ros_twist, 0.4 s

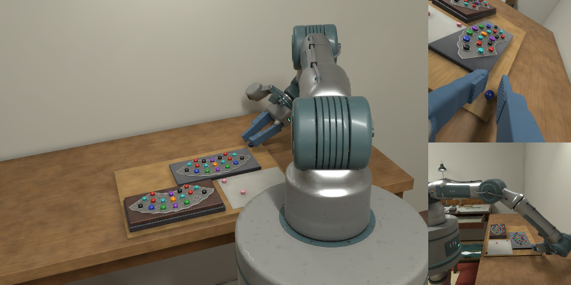R 648 122 38, -38 78 -49, 86 49 13, 21. Base. Camera -724 154 755, 88 5 -47, 1 -100 -8

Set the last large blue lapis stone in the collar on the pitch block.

twist: {linear: {x: 0.001, y: 0.000, z: -0.029}, angular: {x: 0.00, y: 0.00, z: 0.00}}
gripper: {position: 0.021}
cmd_vel: {linear: {x: 0.000, y: 0.000}, angular: {z: 0.000}}
